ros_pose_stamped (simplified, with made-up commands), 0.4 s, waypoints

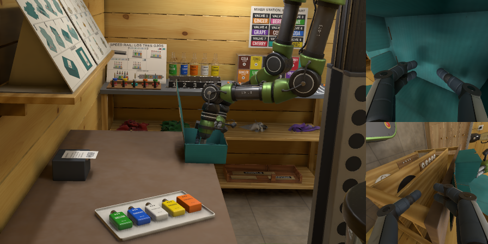R 375 -269 771, 25 85 -46, 6 46 89, 24, tips 0 -20 144, 12 21 146, -12 20 146. L 468 18 832, 14 -47 -87, 10 88 -46, 39, tips 0 28 145, 12 -28 147, -12 -28 147. Base. Camera 629 1788 1422, -5 -96 -27, -100 4 3
right_pose: {position: {x: 0.3750, y: -0.2690, z: 0.7707}, orientation: {x: 0.092, y: 0.849, z: 0.512, w: 0.093}}
right_gripper: {position: 0.0238}
right_thumb: {thumb_x: 0.0000, thumb_y: -0.0203, thumb_z: 0.1441}
right_index: {index_x: 0.0115, index_y: 0.0209, index_z: 0.1458}
right_middle: {middle_x: -0.0115, middle_y: 0.0203, middle_z: 0.1457}
left_pose: {position: {x: 0.4683, y: 0.0183, z: 0.8319}, orientation: {x: 0.032, y: 0.966, z: -0.242, w: 0.082}}
left_gripper: {position: 0.0389}
left_thumb: {thumb_x: 0.0000, thumb_y: 0.0282, thumb_z: 0.1450}
left_index: {index_x: 0.0115, index_y: -0.0277, index_z: 0.1470}
left_middle: {middle_x: -0.0115, middle_y: -0.0280, middle_z: 0.1468}
base: {forward: 0.0000, left: 0.0000, turn_left: 0.000}

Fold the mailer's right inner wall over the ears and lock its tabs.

right_pose: {position: {x: 0.3911, y: -0.2236, z: 0.8430}, orientation: {x: 0.064, y: 0.816, z: 0.571, w: 0.064}}
right_gripper: {position: 0.0306}
right_thumb: {thumb_x: 0.0000, thumb_y: -0.0245, thumb_z: 0.1458}
right_index: {index_x: 0.0115, index_y: 0.0226, index_z: 0.1466}
right_middle: {middle_x: -0.0115, middle_y: 0.0249, middle_z: 0.1470}
left_pose: {position: {x: 0.4674, y: 0.0195, z: 0.8179}, orientation: {x: 0.034, y: 0.965, z: -0.249, w: 0.079}}
left_gripper: {position: 0.0706}
left_thumb: {thumb_x: 0.0000, thumb_y: 0.0593, thumb_z: 0.1460}
left_index: {index_x: 0.0115, index_y: -0.0284, index_z: 0.1470}
left_middle: {middle_x: -0.0115, middle_y: -0.0281, middle_z: 0.1467}
